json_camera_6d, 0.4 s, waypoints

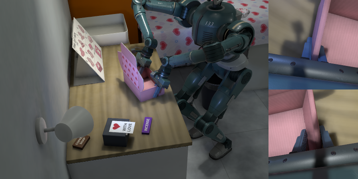R 16 -95 1886, -40 84 36, -45 -52 72, 33. L 113 29 1741, -35 84 41, -43 -53 73, 9. Base. Camera 1102, -7 -79 -60
{"right": {"position": [0.016, -0.095, 1.886], "rotation": [-0.798, -0.126, -0.589, -0.452, -0.520, 0.724], "gripper": 0.033}, "left": {"position": [0.113, 0.029, 1.741], "rotation": [-0.832, -0.076, -0.549, -0.432, -0.533, 0.728], "gripper": 0.009}, "base": [0.000, 0.000, 0.000]}

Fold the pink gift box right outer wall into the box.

{"right": {"position": [0.009, -0.101, 1.895], "rotation": [-0.803, -0.115, -0.585, -0.452, -0.522, 0.723], "gripper": 0.015}, "left": {"position": [0.113, 0.047, 1.750], "rotation": [-0.809, -0.105, -0.578, -0.442, -0.538, 0.718], "gripper": 0.000}, "base": [0.000, 0.000, 0.001]}
